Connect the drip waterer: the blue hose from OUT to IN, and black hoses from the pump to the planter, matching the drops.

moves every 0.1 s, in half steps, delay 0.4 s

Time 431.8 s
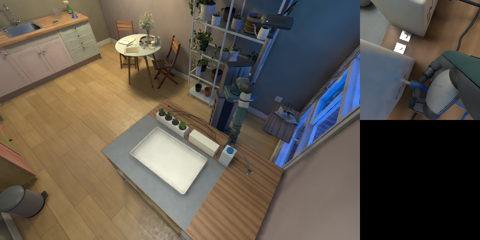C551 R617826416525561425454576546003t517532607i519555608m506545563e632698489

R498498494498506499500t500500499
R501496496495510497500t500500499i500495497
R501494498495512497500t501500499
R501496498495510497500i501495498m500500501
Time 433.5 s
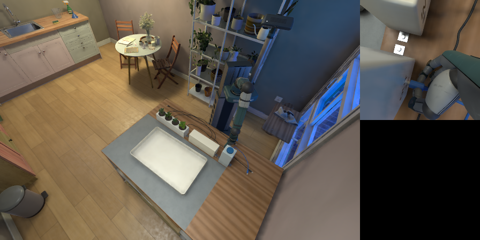C551 R617825415519557420461579547002t518533606i521555608m506544566e632697489

R501502502
hold
R498502501t502512493i504484489
R497502497t502508495i503487492m500501499
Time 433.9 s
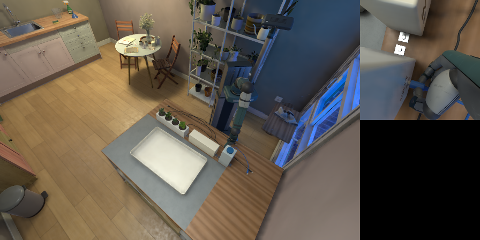C551 R617824414519556420461579546001t517534606i519555608m506545564e632697489

R494500493502502499500t501504497i502490494
R493498492t501506497i502488493
R493500490502502499500t502508496i503486492
R492502488502502499500t503510495i503485490
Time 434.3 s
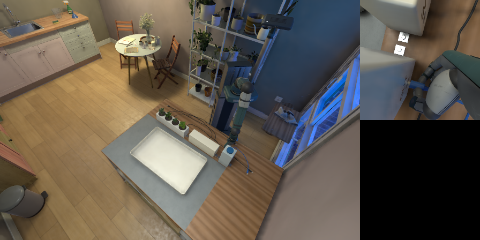C551 R617825414519556420461579546001t517534606i519555608m506545563e632698489

R493498485502502499500t503511494i502483489
R494496487502502499500t504513493i503482488
R495498491502502499500t504514492
R495498491
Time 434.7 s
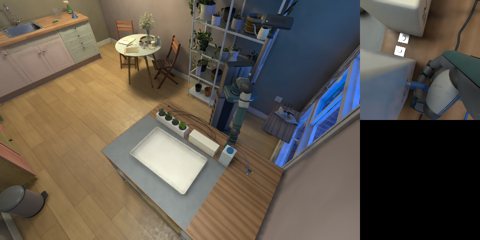C551 R616825414518558420462579548002t515534606i520555608m506546562e632698489

hold
R495498491500500500500
hold
hold
